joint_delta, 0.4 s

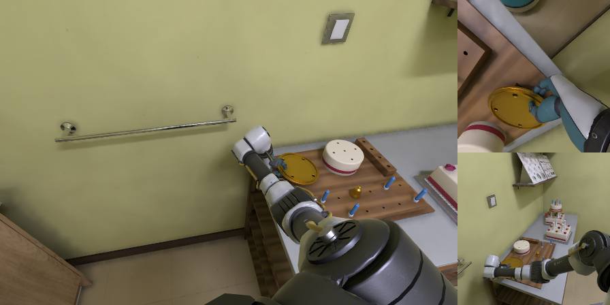R joints 25 31 56 1 -88 -82, 360 -623 47, -35 -83 -44, 17 41 -90, 2, tips 17 44 119, 23 61 123, 6 61 122, -10 40 61, -21 40 55. Torso joints 451. Base. Head -41 44. Camera 54 -60 717, 54 -47 -70, -66 -76 0

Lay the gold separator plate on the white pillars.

R506479476446516515498t501514496i499489498m499491498r500501497l500501497 B500500500 E500500
